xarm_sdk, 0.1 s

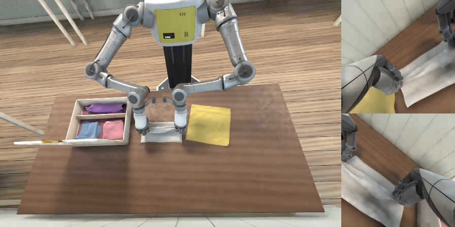R 628 -209 52, -2 0 -100, 100 0 -2, 0, tips 18 49 132, 25 58 135, 7 60 135, -11 54 131. L 625 -14 48, -1 0 -100, -100 0 1, 0, tips 18 -48 132, 25 -62 135, 6 -61 134, -11 -57 131. Base. Camera 997 13 999, -44 -7 -89, 1 100 -9
right.set_servo_cartesian([628.3, -208.7, 52.1, -179.1, 0.0, 90.0])
right.set_gripper_position(0)
right.move_thumb(18.5, 49.0, 132.1)
right.move_index(25.1, 57.6, 135.2)
right.move_middle(6.6, 59.9, 135.3)
right.move_ring(-11.2, 54.1, 131.4)
left.set_servo_cartesian([624.7, -13.8, 48.2, 179.4, 0.2, -90.3])
left.set_gripper_position(0)
left.move_thumb(18.3, -47.6, 131.5)
left.move_index(24.7, -62.4, 135.3)
left.move_middle(6.5, -61.0, 134.2)
left.move_ring(-10.9, -57.0, 131.2)
base.move(0.0, 0.0, 0.0)

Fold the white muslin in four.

right.set_servo_cartesian([638.2, -208.0, 42.2, -179.0, 0.0, 90.1])
right.move_thumb(19.5, 63.2, 126.1)
right.move_index(22.8, 47.0, 130.9)
right.move_middle(6.4, 53.0, 132.2)
right.move_ring(-11.2, 54.0, 131.4)
left.set_servo_cartesian([634.6, -13.2, 39.5, 179.3, 0.2, -90.3])
left.move_thumb(19.3, -59.6, 126.6)
left.move_index(22.8, -50.6, 130.9)
left.move_middle(6.1, -57.8, 133.1)
base.move(0.0, -0.1, 0.0)
